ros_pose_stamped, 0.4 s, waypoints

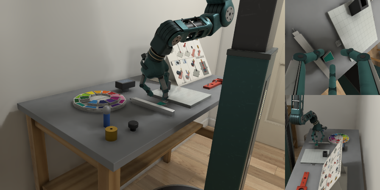R 173 53 59, -3 -41 -91, -90 -39 21, 52, tips 0 -35 153, 29 17 152, -30 17 153. Base. Camera -220 762 317, 53 -79 -32, -82 -57 5
pose: {position: {x: 0.1726, y: 0.0531, z: 0.0591}, orientation: {x: 0.829, y: -0.518, z: 0.098, w: 0.185}}
gripper: {position: 0.0521}
thumb: {thumb_x: 0.0000, thumb_y: -0.0347, thumb_z: 0.1526}
index: {index_x: 0.0295, index_y: 0.0170, index_z: 0.1525}
middle: {middle_x: -0.0297, middle_y: 0.0172, middle_z: 0.1529}
base: {forward: 0.0000, left: 0.0000, turn_left: 0.000}

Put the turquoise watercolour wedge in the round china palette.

pose: {position: {x: 0.1683, y: 0.0504, z: 0.0524}, orientation: {x: 0.830, y: -0.518, z: 0.097, w: 0.184}}
gripper: {position: 0.0522}
thumb: {thumb_x: 0.0000, thumb_y: -0.0342, thumb_z: 0.1526}
index: {index_x: 0.0297, index_y: 0.0174, index_z: 0.1525}
middle: {middle_x: -0.0286, middle_y: 0.0167, middle_z: 0.1530}
base: {forward: -0.0001, left: 0.0000, turn_left: 0.000}
